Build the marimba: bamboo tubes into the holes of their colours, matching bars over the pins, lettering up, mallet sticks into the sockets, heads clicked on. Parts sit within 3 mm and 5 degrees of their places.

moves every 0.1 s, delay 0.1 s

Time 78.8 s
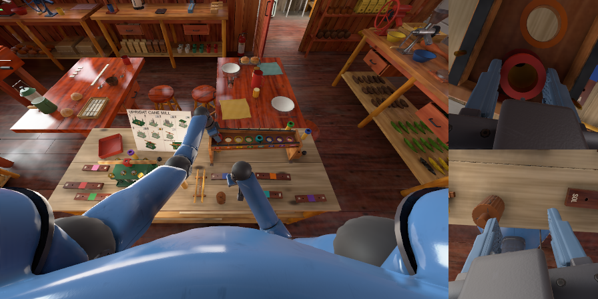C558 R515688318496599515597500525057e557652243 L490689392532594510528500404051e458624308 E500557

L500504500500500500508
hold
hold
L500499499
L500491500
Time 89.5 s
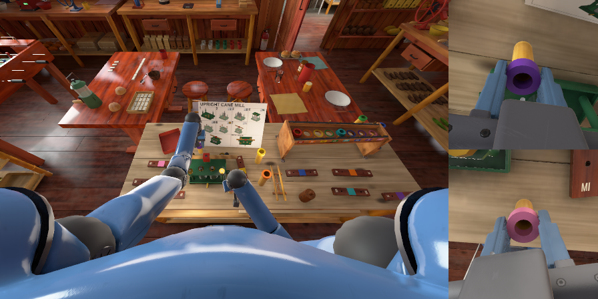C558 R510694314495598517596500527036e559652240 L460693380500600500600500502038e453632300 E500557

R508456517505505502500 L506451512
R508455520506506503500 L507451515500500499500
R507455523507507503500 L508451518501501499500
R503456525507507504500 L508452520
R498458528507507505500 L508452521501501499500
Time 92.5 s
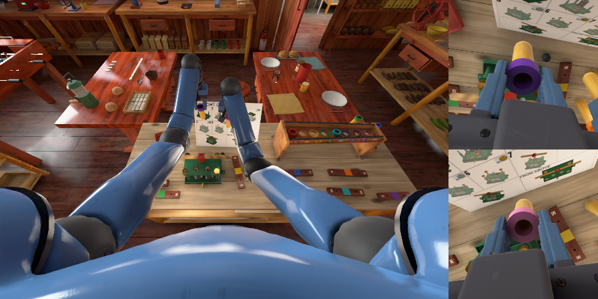C558 R506642390501596528598505481036e530623307 L469636401503600505600497499038e457604323 E500557

B500466500
B500462500
B500458500
B500454500
B500450500
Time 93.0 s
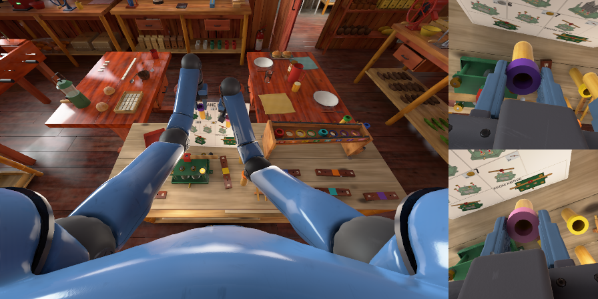C558 R506642389501596528598505481036e529623307 L469636401503600505600497499038e456604323 E500557

B500447500
B500445500
B500442500
B500439500
B500437500
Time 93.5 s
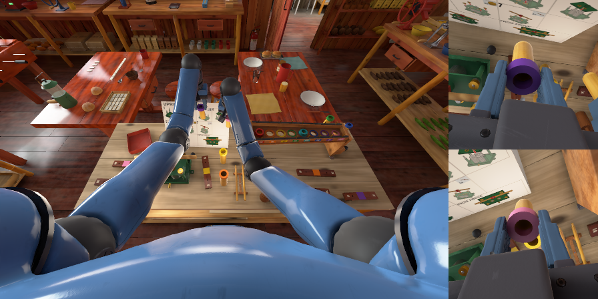C558 R506642389501596528598505481036e528623307 L468636401503600505600497499038e455604323 E500557

B500435500
B500433500
B500432499
B500431499
B500431500
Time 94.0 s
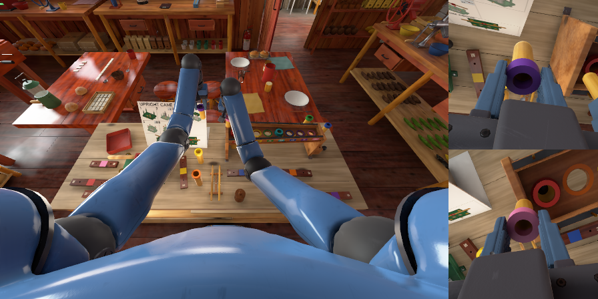C558 R505642389501596528598505481036e527623307 L468636401503600505600497499038e454604323 E500557

B500431501
B500431500
B500431500
B500432500
B500433500
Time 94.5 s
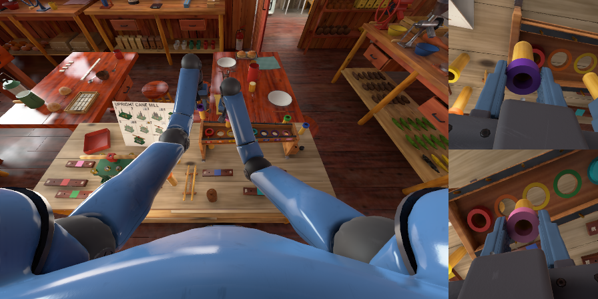C558 R505642389501596528598505481036e527623307 L468636401503600505600497499038e454604323 E500557

B500435500
B500437500
B500438500
B499440500
B499443500
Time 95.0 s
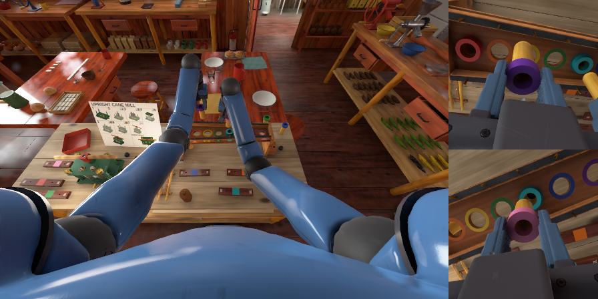C558 R505642389501596528598505481036e528623307 L468636401503600505600497499038e454604323 E500557

B500447499
B501450500
B500453500
B500456500
B500460500
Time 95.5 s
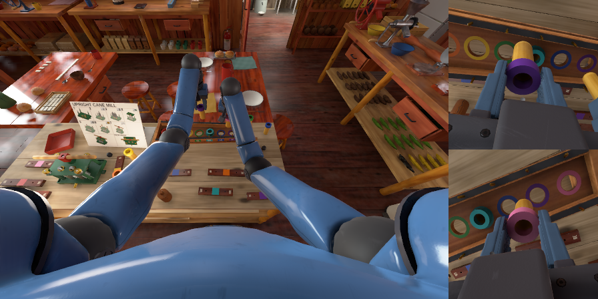C558 R505642389500596528598505481036e528623307 L468636401503600505600497499038e455604323 E500557

B500464500
B500469500
B500473500
B500477500
B500482500
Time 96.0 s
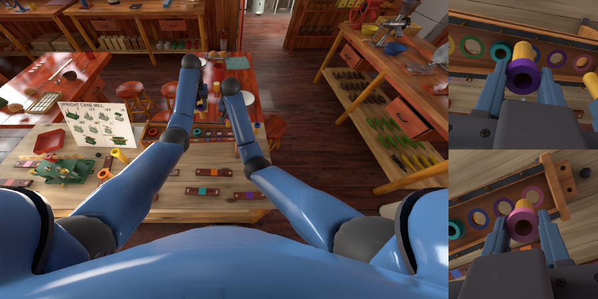C558 R505642390500596528598505481036e529623307 L468636401502600505600498499038e456604323 E500557

B500487500
B500491500
hold
hold
hold
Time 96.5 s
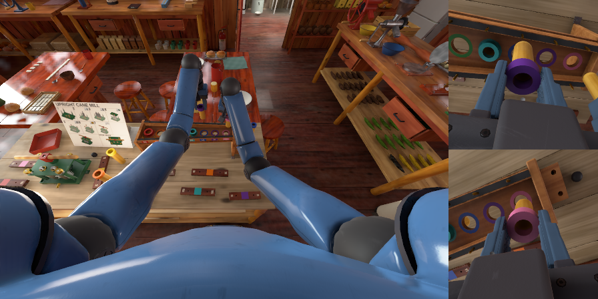C558 R505642389500596528598505481036e530623307 L468636401502600505600498499038e457604323 E500557

hold
hold
hold
R499504502498501500500
R496509504495502499500
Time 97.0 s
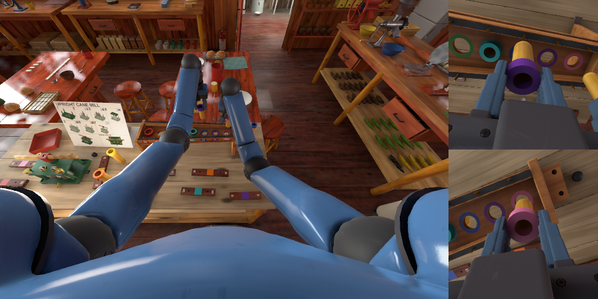C558 R505642390501596528598505481036e531623307 L468636401503600505600497499038e458604323 E500557

R493517505493503498500
R492523506493503498500
R495525504495502499500
R499521501
R501512499
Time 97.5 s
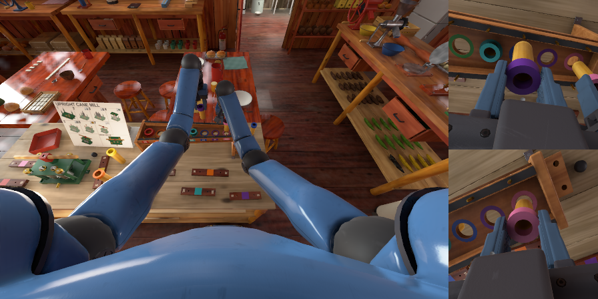C558 R503653392505598517597500476036e529618311 L468636401503600505600497499038e458604323 E500557

hold
hold
hold
hold
hold
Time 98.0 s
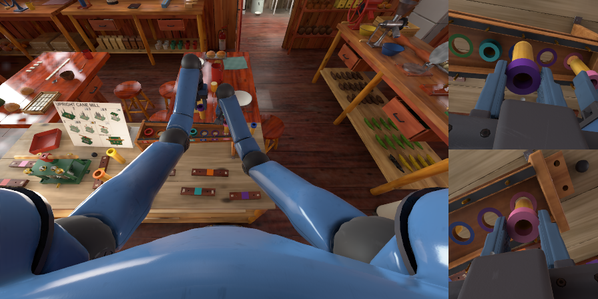C558 R503655392504598517597500476036e529619311 L468636401503600505600497499038e458604323 E500557

R499502500
R499505501500501499500
R499507500
R499508500
R500509500
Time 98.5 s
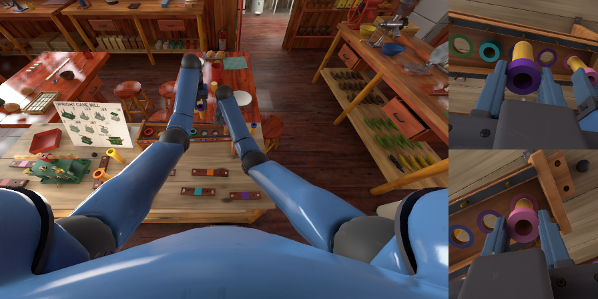C558 R502658392505598517597499475036e529618311 L468636401503600505600497499038e458604323 E500557

R500510500
R500515500
R500519500
R500524500
R500526500
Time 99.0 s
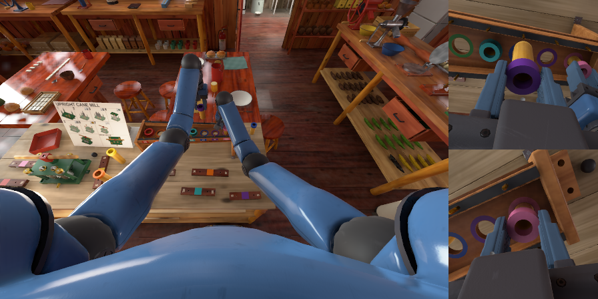C558 R502666392505598517597499475036e529620309 L468636401503600505600497499038e458604323 E500557

R500521500
R500513500500500500510
R500506500500500500509
hold
hold
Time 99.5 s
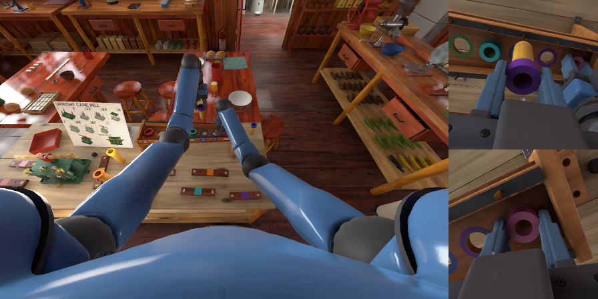C558 R502675392505598517597499475044e529621309 L468636401503600505600497499038e458604323 E500557

R500498499
R500490499
R502482499
R508479500
R517481500500500499520 L501500499
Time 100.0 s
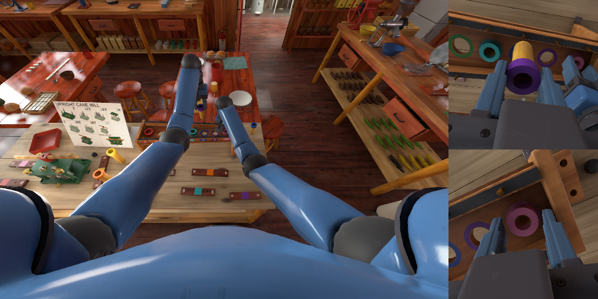C558 R503669392505598517597499475045e530621309 L468636401503600505600497499038e458604323 E500557

R530484500501499499500 L508504497
R542486502501498499500 L517509494499499501500
R548488505502498499500 L525516487498499502500
R549489508503497499500 L530521482497499502500
R548492511503496499500 L531525481497499501500
